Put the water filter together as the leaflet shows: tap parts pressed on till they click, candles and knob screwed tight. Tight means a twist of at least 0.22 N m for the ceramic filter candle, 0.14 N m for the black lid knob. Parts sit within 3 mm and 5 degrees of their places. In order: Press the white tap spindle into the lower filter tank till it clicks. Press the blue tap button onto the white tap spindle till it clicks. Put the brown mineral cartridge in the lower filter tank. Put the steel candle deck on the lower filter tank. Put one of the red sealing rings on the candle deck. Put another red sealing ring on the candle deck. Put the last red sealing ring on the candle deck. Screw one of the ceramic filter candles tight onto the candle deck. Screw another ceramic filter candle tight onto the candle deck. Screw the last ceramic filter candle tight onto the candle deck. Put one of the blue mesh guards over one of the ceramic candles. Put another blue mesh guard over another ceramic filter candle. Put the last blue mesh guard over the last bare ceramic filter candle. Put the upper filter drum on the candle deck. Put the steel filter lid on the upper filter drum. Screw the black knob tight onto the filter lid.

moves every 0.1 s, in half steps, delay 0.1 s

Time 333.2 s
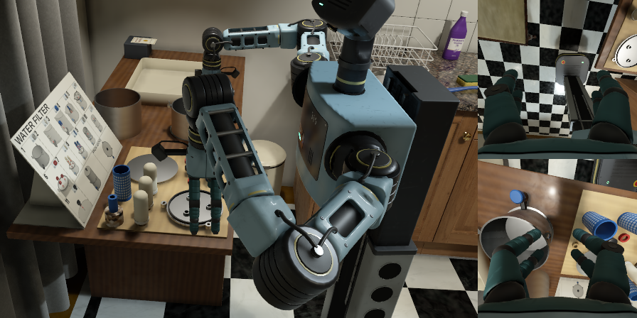C533 R495680608500600500513500401047t519468631i519531631m481531631r481469631e571616608 L498639426500600500491500600112t519566631i519434631m481434631r481566631e532618366

R429502358497488500500
R429504358497488500500
R429506358499488502500
R429506358499488502500
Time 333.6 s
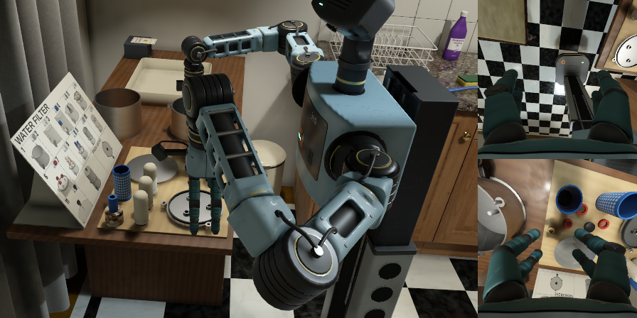C533 R484680588500600500518500402049t519467631i519533631m481533631r481467631e555619608 L498639426500600500491500600112t519566631i519434631m481434631r481566631e532618366

R430508357499488502500
R430508357499488502500
R430510357499488502500e376520437
R429510358499488502500e379516423
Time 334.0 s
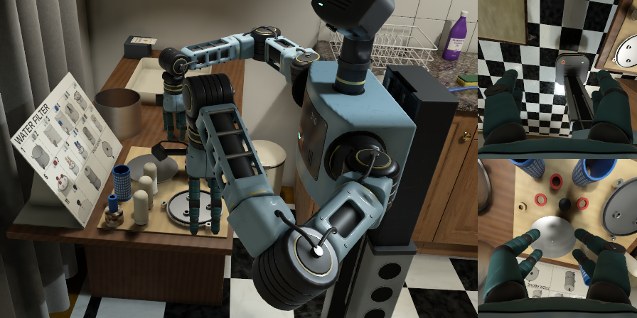C533 R470682562500600500526500403049t519467631i519533631m481533631r481467631e534623603 L498639426500600500491500600112t519566631i519434631m481434631r481566631e532617366

R429508358499488502500e382514410
R429508358499488502500e391510403
R429510358499488502500e397514389
R427508360500488503500e406510379
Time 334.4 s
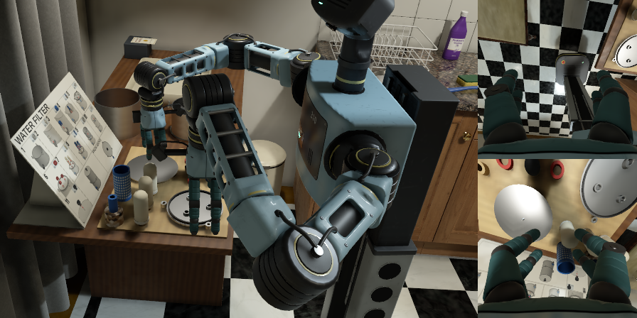C533 R457684539501600500532499405049t519467631i519533631m481533631r481467631e514626590 L498639426500600500491500600112t519566631i519434631m481434631r481566631e532617366

R429508361500488503500
R434508368499488504500
R439508377499488504500
R451506401
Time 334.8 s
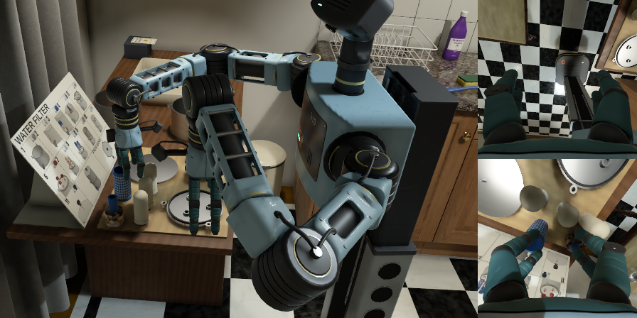C533 R445685516502600500539499408049t519467631i519533631m481533631r481467631e500627569 L498639425500600500491500600112t519566631i519434631m481434631r481566631e532618366

R463504426499494504500
R478500458
R489500482499498502500
hold
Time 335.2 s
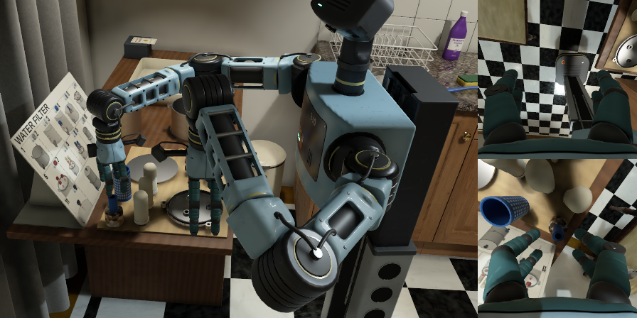C533 R437686502501600500543500410049t519467631i519533631m481533631r481467631e494628554 L498639425500600500491500600112t519566631i519434631m481434631r481566631e532618366

hold
hold
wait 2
R503498503
R503498505
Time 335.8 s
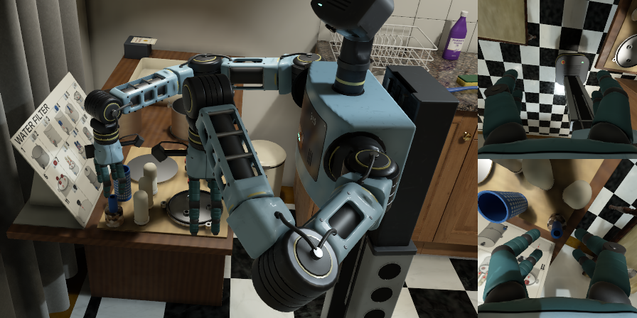C533 R437687501501600500543499410049t519467631i519533631m481533631r481467631e494628552 L498639425500600500491500600112t519566631i519434631m481434631r481566631e532618366

hold
hold
hold
hold
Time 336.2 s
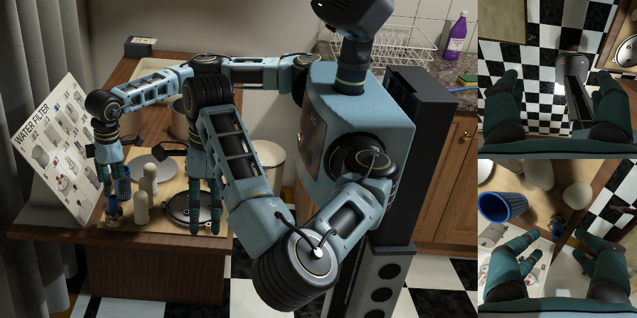C533 R437686502500600500543499410049t519467631i519533631m481533631r481467631e494628553 L498639425500600500491500600112t519566631i519434631m481434631r481566631e532618366

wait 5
R502520501
R504544501
R504568501
R503580500
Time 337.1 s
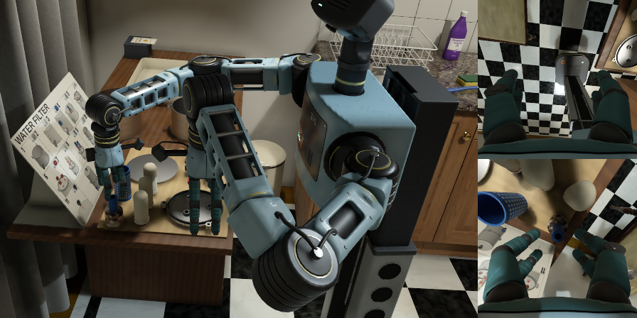C533 R437689502501600500543499410049t519467631i519533631m481533631r481467631e494629553 L498639425500600500491500600112t519566631i519434631m481434631r481566631e532618366

R502582501
R503578503
R503564503500500503500
R504550501
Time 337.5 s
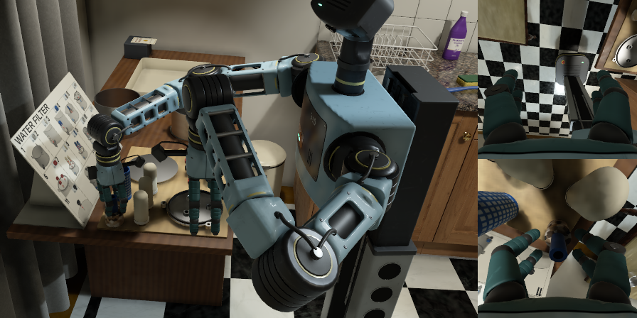C533 R437704502501600500543499410049t519467631i519533631m481533631r481467631e495635550 L498639425500600500491500600112t519566631i519434631m481434631r481566631e532618366

R502530501
R502514501
R502504501
Rt500505500i500495500m500495500r500505500
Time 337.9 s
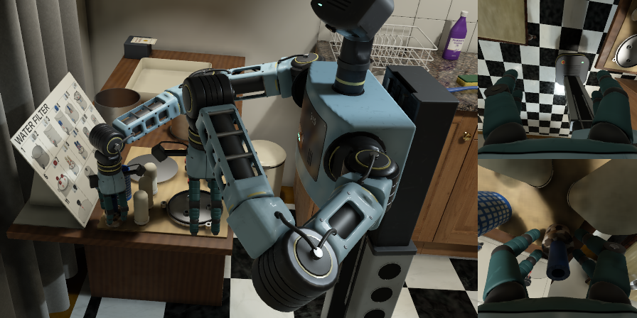C533 R437709502500600500543500410049t519467631i519533631m481533631r481467631e495638549 L498639425500600500491500600112t519566631i519434631m481434631r481566631e532618366

hold
Rt500505500i500495500m500495500r500505500
Rt500505500i500495500m500495500r500505500
Rt500505500i500495500m500495500r500505500
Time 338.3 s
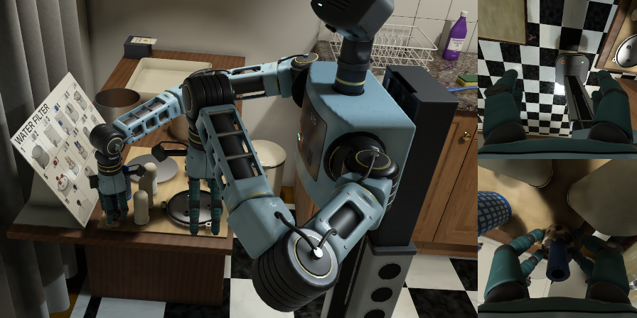C533 R437709502500600500543500410040t519472631i519528631m481528631r481472631e495638549 L498639425500600500491500600112t519566631i519434631m481434631r481566631e532618366

Rt500505500i500495500m500495500r500505500
Rt500505500i500495500m500495500r500505500
Rt500501500i500500501m500499500r500505500
Ri500501500r500505500
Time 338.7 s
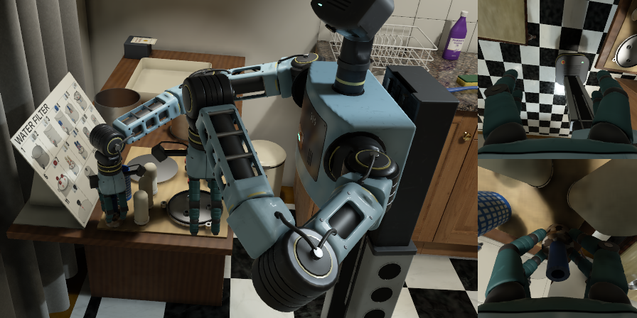C533 R437709502500600500543500410031t519477631i519524631m481524631r481477631e495638549 L498639425500600500491500600112t519566631i519434631m481434631r481566631e532618366

Rt500505498i500493498m500493498r500505498
Rt500511497i500483495m500484495r500513496
Rt500513496i500480493m500480493r500516494
Ri500482494m500482494
hold
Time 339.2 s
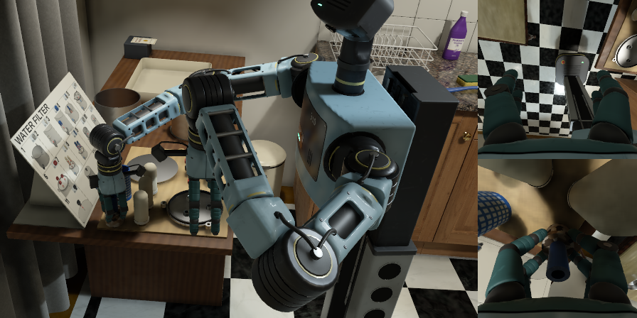C533 R437709502500600500543500410028t519479631i519522631m481523631r481479631e495638549 L498639425500600500491500600112t519566631i519434631m481434631r481566631e532618366

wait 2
R503474503
R503448503
R505416507
R507394514i500482494m500482494r500516494
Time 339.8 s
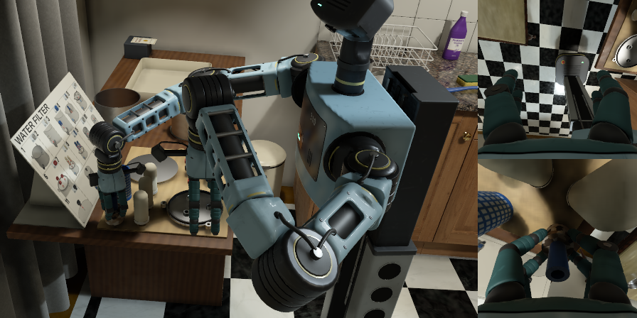C533 R437706502500600500543500410027t519479631i519522631m481522631r481479631e495636550 L498639425500600500491500600112t519566631i519434631m481434631r481566631e532618366

R512386529t499514496i500480493m500480493r500519493
R517386548t499515495i500478492m500477492r500521492
R528402579t500516494i500476491m500476491r500522491
R536420609
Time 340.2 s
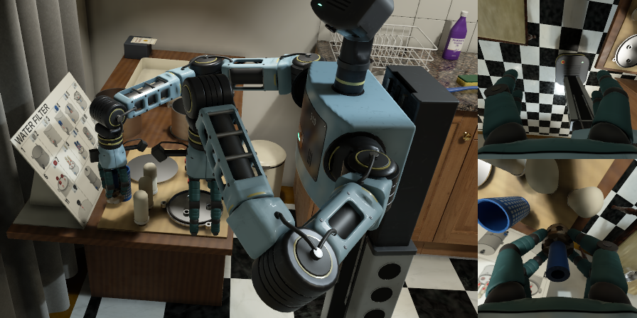C533 R438689506499600500543500410027t519479631i519522631m481522631r481480630e495629558 L498639425500600500491500600112t519566631i519434631m481434631r481566631e532618366

R545448632
R549472646
R549488652
R551494653
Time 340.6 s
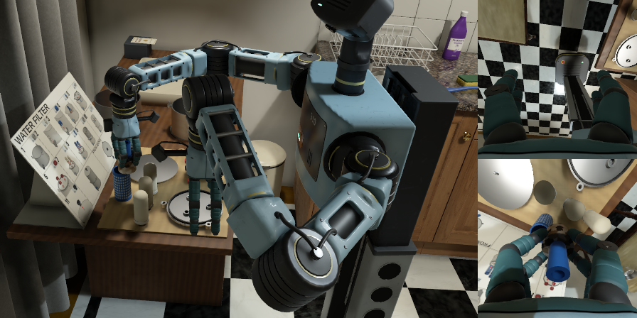C533 R444679525499600500543500410026t520479630i519522631m481522631r481480630e503625576 L498639425500600500491500600112t519566631i519434631m481434631r481566631e532618366

R553498655
R553498655
R553498655
R553498655
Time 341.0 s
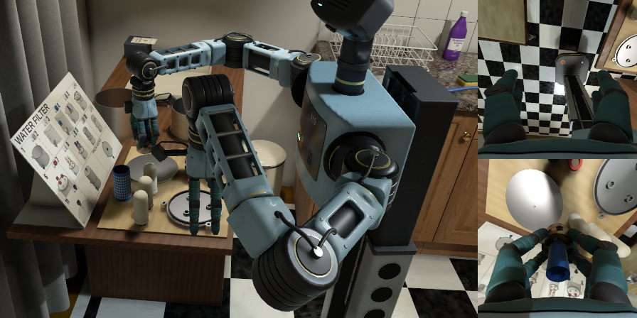C533 R452679547499600499543500410026t520479630i519522631m481522631r481480630e517624593 L498639426500600500491500600112t519566631i519434631m481434631r481566631e532618366

R553498655
R553498655501502498500
R551498653
R552498652
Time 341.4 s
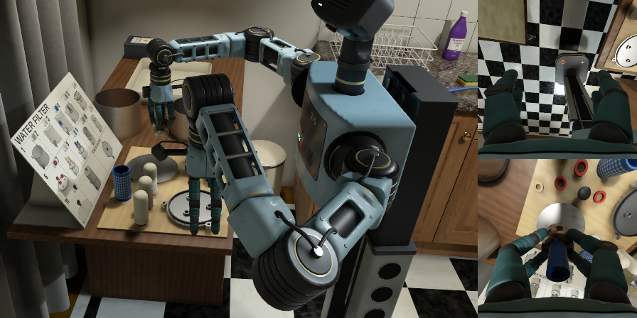C533 R461678575500600499543499410026t520479630i519522631m481522631r481480630e533623603 L498639426500600500491500600112t519566631i519434631m481434631r481566631e532618366

R552498652
R552496652
R552496652
R552496649
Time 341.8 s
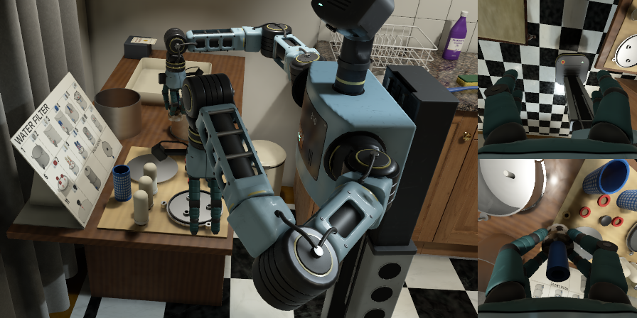C533 R470679600500600499542499409026t520479630i519522631m481522631r481480630e546620607 L498639426500600500491500600112t519566631i519434631m481434631r481566631e532618366

R549496644
R546498631
R537496608t498515495i501476490m501477491r501522491
R528496579i501477490m501477491r501522491
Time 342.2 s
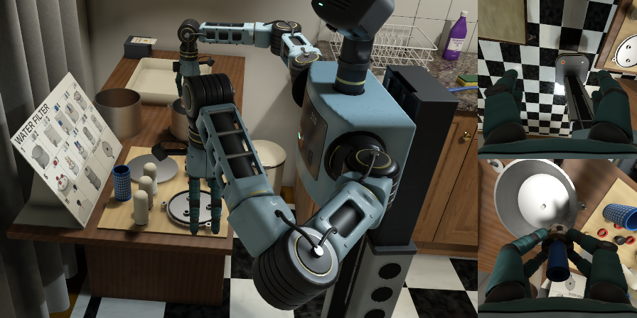C533 R478679624500600498542499409026t520479630i519522631m481522631r481480630e553619608 L498639426500600500491500600112t519566631i519434631m481434631r481566631e532618366

R518496547i501477490m501477491r501522491
R509498521503502500500i501477491m501477491r501522491
Rt499515495i501477491m501477491r501522491
Ri501477491m501477491r501522491
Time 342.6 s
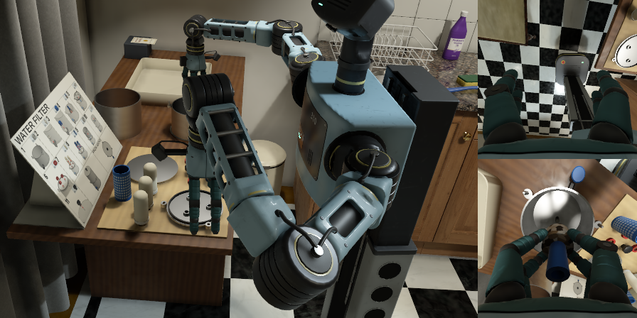C533 R481678635500600499542499409026t519479630i519522631m481522631r481480630e553619608 L498639426500600500491500600112t519566631i519434631m481434631r481566631e532618366

Ri501477491m501477491r501522491
Ri501477491m501477491r501522491
Ri501477491m501477491r501522491
Ri501477491m501477491r501522491
R502496494i501477491m501477491r501522491
Ri501477491m501477491r501522491
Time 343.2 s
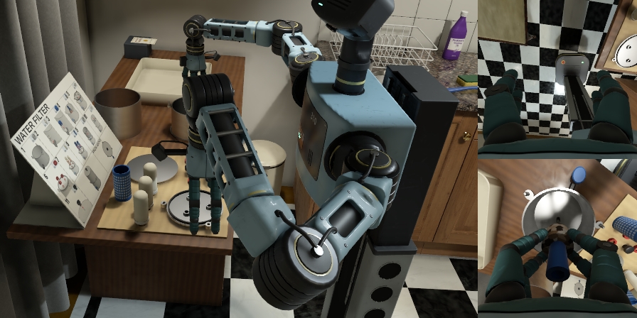C533 R481679635500600499542500409026t519479630i519522631m481522631r481480630e553619608 L498639426500600500491500600112t519566631i519434631m481434631r481566631e532618366

Ri501477491m501477491r501522491
Ri501477491m501477491r501522491
Ri502477491m502476491r502522491
Ri502477491m502476491r502522491
Ri502477491m502477491r502522491
Ri502477491m502476491r502522491
Ri502477491m502476491r502522491
Ri502477491m502476491r502522491
Ri502477490m502476490r502522491
Ri502477490m502476490r502522491
R503506497i502477490m502476490r502522491
R504526498i502477491m502476491r502522491
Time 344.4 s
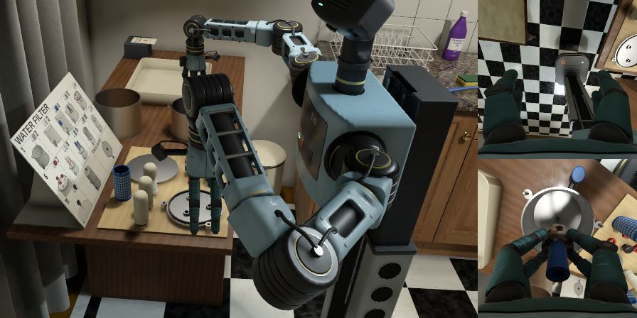C533 R481678634500600499542500409026t519479630i519521631m481522631r481480630e553619608 L498639426500600500491500600112t519566631i519434631m481434631r481566631e532618366

R504550498500500503500i502477491m502476491r502522491
R504574498i502477490m502476490r502522491
R503588497i502477490m502476490r502522491
R503594497i502477490m502476490r502522491
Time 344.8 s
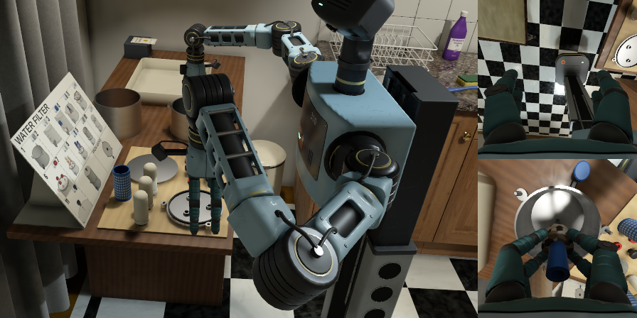C533 R481688634499600499542500409026t519479630i519521631m481522631r481480630e553619608 L498639426500600500491500600112t519566631i519434631m481434631r481566631e532618366

R503586497i502477491m502476491r502522491
R503568497i502477491m502476491r502522491
R503550497i502477490m502476490r502522490
R504538498i502477490m502476490r502522490
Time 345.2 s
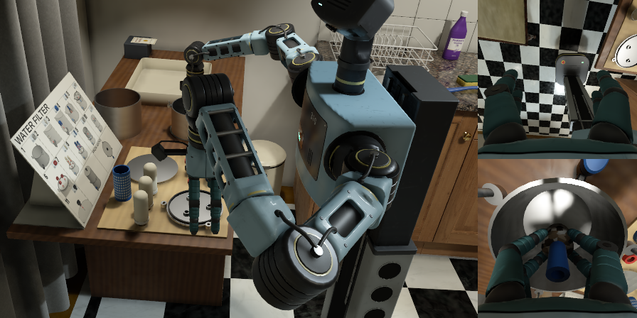C533 R481702634499600499541500409026t519479630i519521631m481522631r481480630e550622608 L498639426500600500491500600112t519566631i519434631m481434631r481566631e532618366

R503534500i502477490m502476490r502522490
R501532498t499514495i502477490m502476490r502522491
R501528498i502477490m502476490r502522491
Ri502477490m502476490r502522491
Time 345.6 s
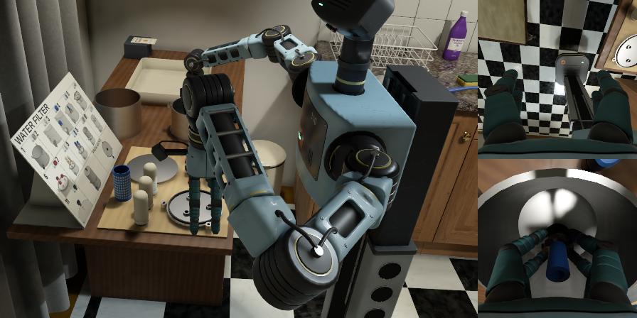C533 R481708634499600499542500409026t519479630i519521630m481522631r481480630e548623607 L498639426500600500491500600112t519566631i519434631m481434631r481566631e532618366

Ri502477490m502476490r502522491
Ri502477490m502476490r502522491
Ri502477490m502476490r502522491
Ri502477490m502476490r502522491
R501500498t499512496i502481493m502481493r502518493
Rt500504499i501493498m501492498r501507498
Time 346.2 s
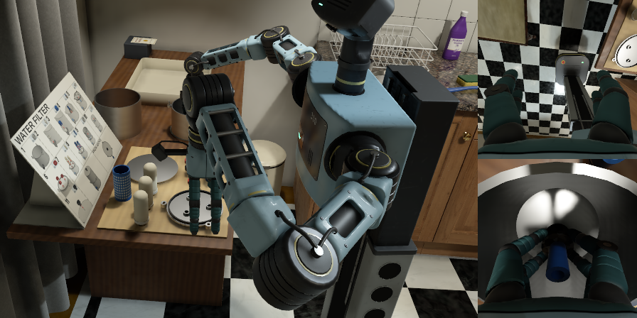C533 R482709634499600499541500409026t519479630i519521630m481522631r481480630e547624607 L498639426500600500491500600112t519566631i519434631m481434631r481566631e532618366

Rt500499500i500501500m500501500r500499500
Rt500497500i500503500m500503500r500497500
Rt500495500i500505500m500505500r500496500
Rt499492500i500508500m500508500r500492500
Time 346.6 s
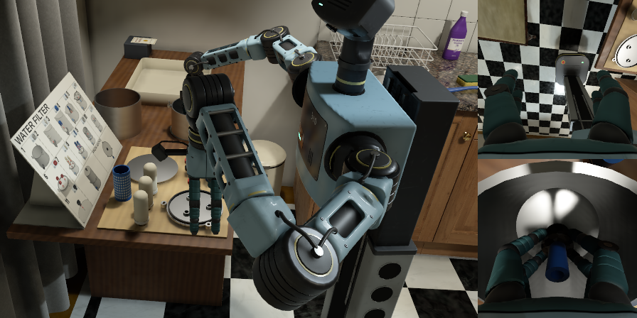C533 R481710634499600499541500409030t519477631i519523631m481524631r481478631e547624607 L498639426500600500491500600112t519566631i519434631m481434631r481566631e532618366

Ri500508500r500491500
Ri500504500m500504500r500494500
R504494498r500498500 L503500500t500495500i500505500m500505500r500495500
R503474497 L502512513503490500500t500488500i500512500m500512500r500488500e500494500
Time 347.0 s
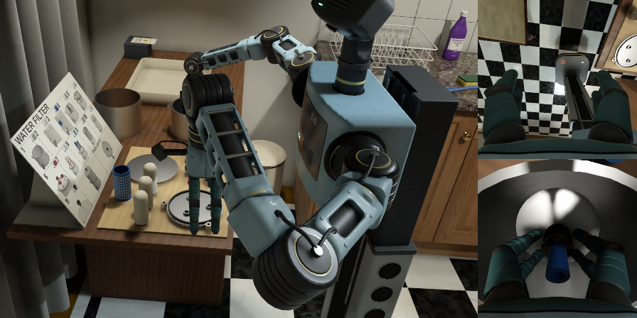C533 R481710634499600499541500409045t518470631i519531631m481530631r481470631e547624607 L498639426500600500491500600112t519566631i519434631m481434631r481566631e532618366

R501450498 L501526530506478502500t500488500i500512500m500512500r500488500e497492503
R501422498 L500546552510462503500t500489500i500511500m500511500r500489500e496484505
R503402497 L500562571516448503500t500489500i500511500m500511500r500489500e489492509
R504392493498496499500 L500574587519438503500t500489500i500511500m500511500r500489500e477506517
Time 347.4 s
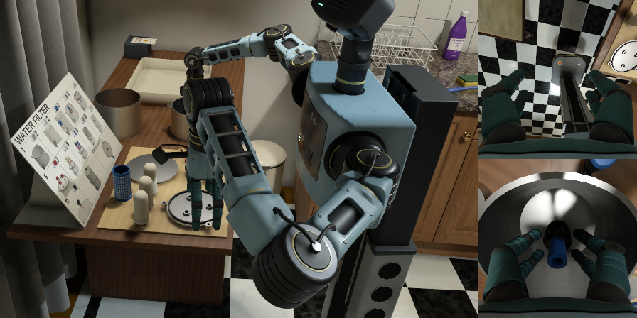C533 R481703634499600500541500409045t518469631i519531631m481530631r481470631e549622608 L498643430500600502481498598091t519553631i519446631m481446631r481554631e532616366

R503394481497492497500 L501580595520432501500t500489500i500511500m500511500r500489500
R505414454494480498500 L500584599523428498500t500490500i500511500m500511500r500489500
R506438424490468497500t500495500i500505500m500505500r500494500 L500584602525428498500t500496500i500504500m500504500r500496500
R507464396485458496500 L500586602527428496500t500496500i500504500m500504500r500496500
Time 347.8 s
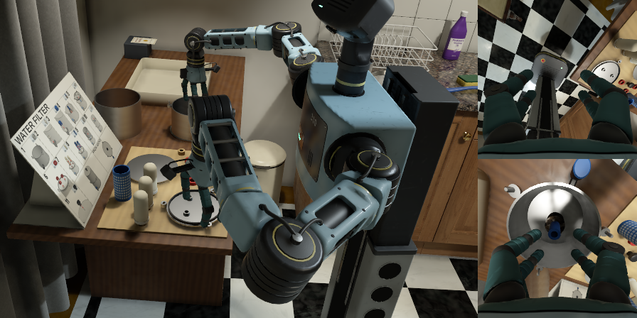C533 R482687632499600499545499411045t518469631i519531631m481531631r481470631e554620608 L498655445497599511447489584065t519540631i519458631m481458631r481542631e527618370

R508480379483450496500m500505500 L500584602525430495500i500503500m500503500r500497500
R509490366479446498500 L500584602525430492500t500489499i500517498m500517498r500483498
R508498360477442499500 L500586602526430491500t500497499i500504499m500504499r500496499
R511502357476440501500 L500586602527430489500t500502500i500499500m500499500r500501500
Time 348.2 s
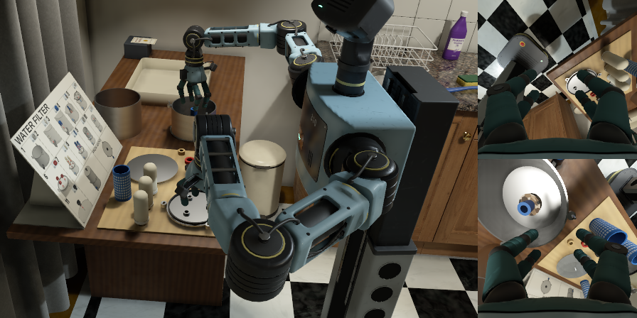C533 R482682614502600491566492426054t518465631i519535631m481535631r481464631e557618608 L497669462494597522418482554054t519534631i519465631m481465631r481536631e520625377

R511506357476440503500 L500586602529430488500
R511508354476440503500 L500584602529432485500
R511510354475442505500 L500584602530432483500t500501500
R509510353474442506500 L501582598528434482500
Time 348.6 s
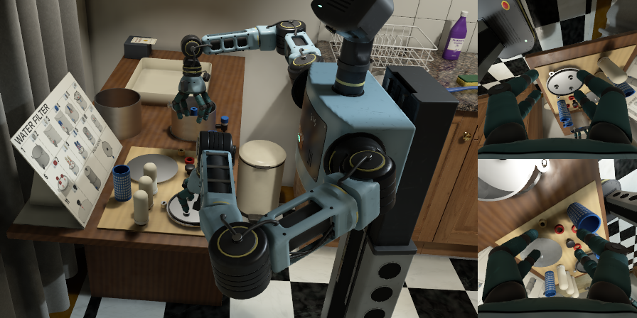C533 R483683593505598482585486449055t518465631i519535631m481536631r481464631e556618608 L497682477491595531404484521055t519536631i519465631m481465631r481535631e515636387

R511510354474442509500 L501578592527438484500
R511510354473442511500 L501564577523450485500
R511512354473442514500 L502550559520462488500
R509516356473444514500e447518489 L503530537514476493500
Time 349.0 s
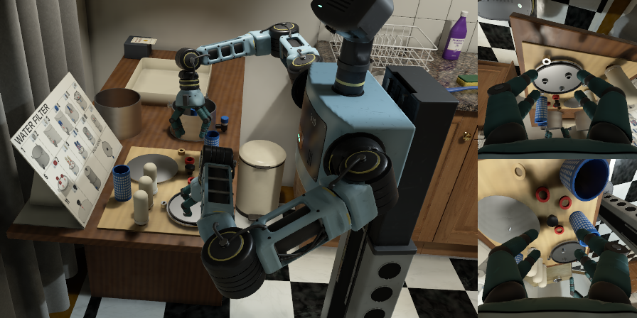C533 R484685567509595470598486486055t518465631i519535631m481536631r481464631e551621608 L496697495487590541402495480056t519536631i519464631m481464631r481536631e514648397

R510522359471446515500e441518486
R511538373474452515500
R510556393478460513500
R508568426484474510500
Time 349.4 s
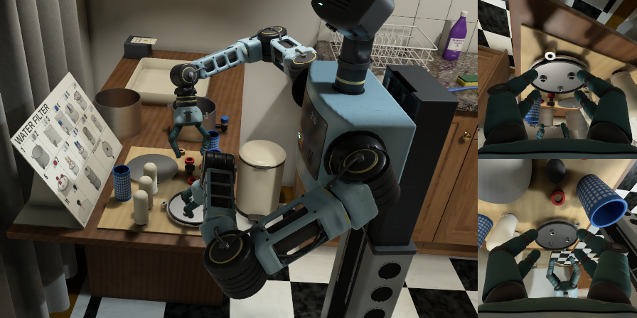C533 R485688544513591460598494518055t518464631i519536631m481536631r481464631e542624606 L496700500486588544405500470056t519536631i519464631m481464631r481536631e515651400

R506566455490484505500
R504548480
hold
hold
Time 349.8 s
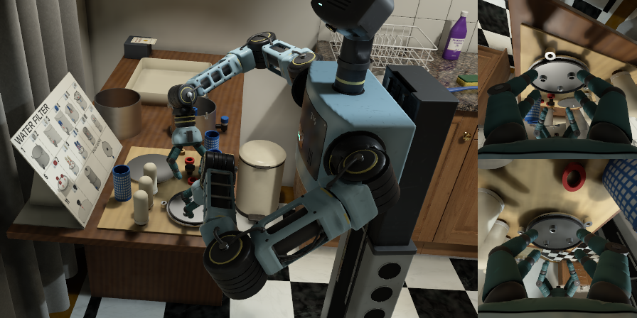C533 R486698535515588456595499530055t518464631i519536631m481536631r481464631e536628603 L496700500486588545405500470056t519536631i519464631m481464631r481536631e515651400

hold
R503500497 L501500498
hold
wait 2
L503498497
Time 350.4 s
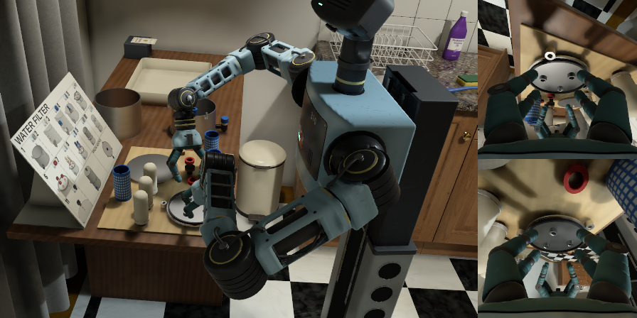C533 R486700534515588455595500531055t518464631i519536631m481536631r481464631e536628603 L496700500486588545405500470056t519536631i519464631m481464631r481536631e515651400

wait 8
R501518498 L501518496
R500536497499502502500 L500536494
R500548497 L500548494
R498550499 L498548496500500500500
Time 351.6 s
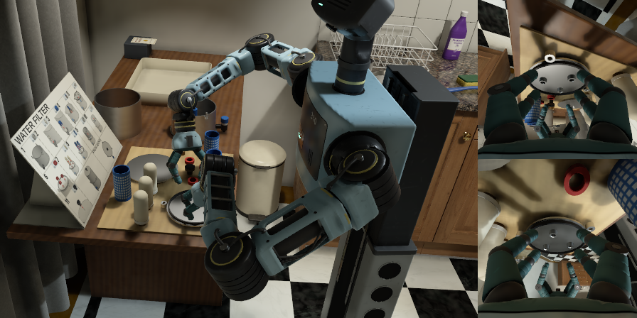C533 R485703534515588455595500531055t518464631i519536631m481536631r481464631e535629603 L496703500486588545405500470056t519536631i519464631m481464631r481536631e515652399

R501546498502500501500 L501546498
R501542498 L501542498
R504528493 L500530503
R506514487 L498516509
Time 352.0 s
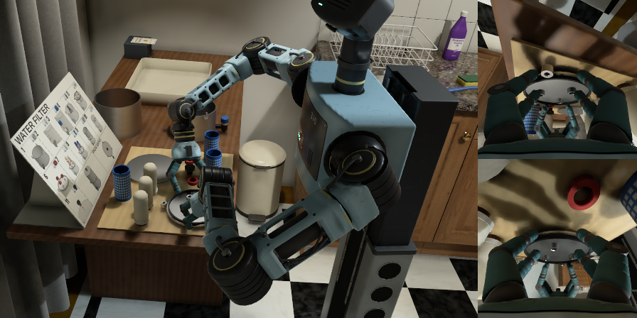C533 R485711534514588455595500530055t518464631i519536631m481536631r481464631e533632602 L496711500486588545405500470056t519536631i519464631m481464631r481536631e517655400

R507504482 L497504513
R509500484 L497500516
R508500488
hold
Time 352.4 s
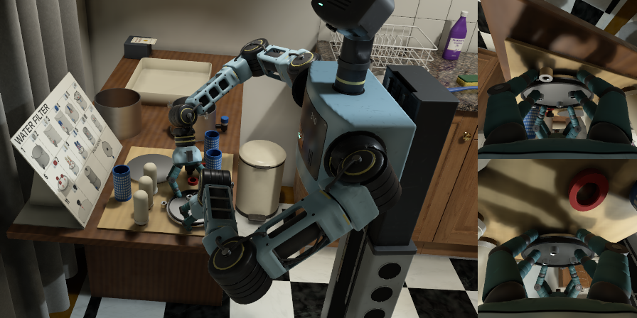C533 R486713532514588455595500530055t518464631i519536631m481536631r481464631e532633601 L495713501486588545405500470057t519536631i519464631m481464631r481536631e517657402

Rt500500501i500501501 Li500501500
hold
hold
R504478493 L500478503i500502500
R504454493 L500454503
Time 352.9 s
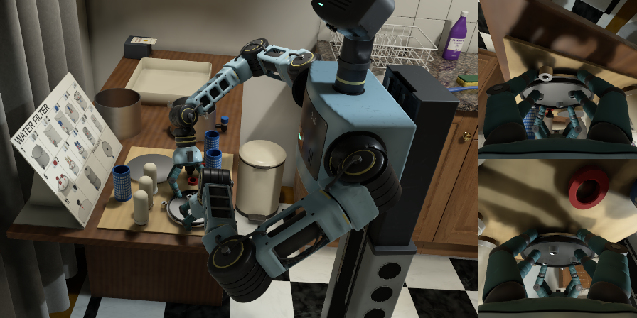C533 R486713532514589456595500530057t519463631i519536631m481536631r481464631e532633601 L495713502486589544405500470057t519536631i519463631m481464631r481536631e517657403

R502428494 L500428503
R505414494t499501500i500499500 L502414504t499499500e479464498
R505408494 L502408504
R505406494 L502404504i500503500
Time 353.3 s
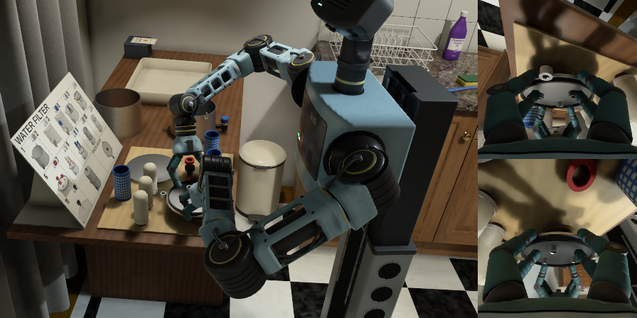C533 R486702532513589456595500530058t519463631i519537631m481536631r481464631e535630602 L495702502486589544405500470058t519537631i519463631m481464631r481536631e515653402

R504406493 L500404503
R504408493t499502500i500498500 L500406503
R506416492 L500416503
R506428492 L503428503
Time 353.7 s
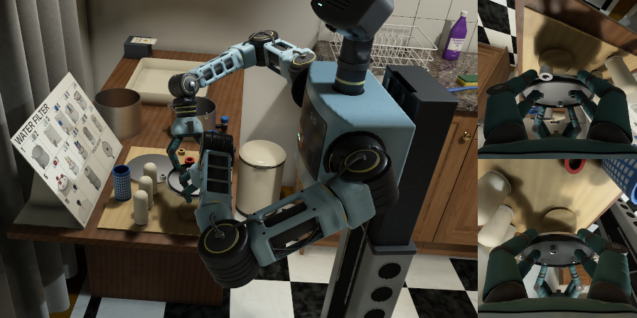C533 R486689532513589456596501530058t519463631i519537631m481536631r481464631e537626604 L495689502486589544405500469058t519537631i519463631m481464631r481536631e512647402

R505452494 L503450503t499498500
Rt499502499 Li500504500
Ri500497499
Rt499502499
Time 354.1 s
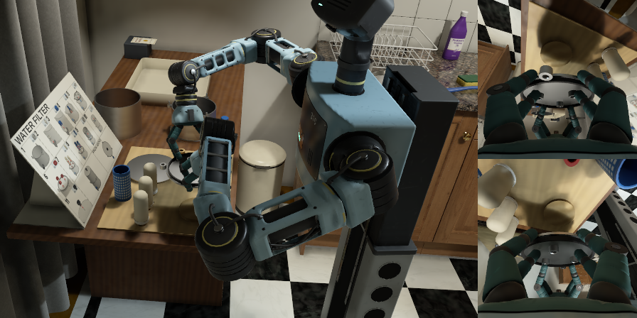C533 R486680532513589456595500530058t519463631i519537631m481536631r481464631e538624604 L495680502486589544405500469058t518537631i519463631m481464631r481536631e510643402

Lt500498500i500504500
Rt499503500i500496500
Li500505500
B500498500
R505498494 B499497500
Lt499497501 B499495499
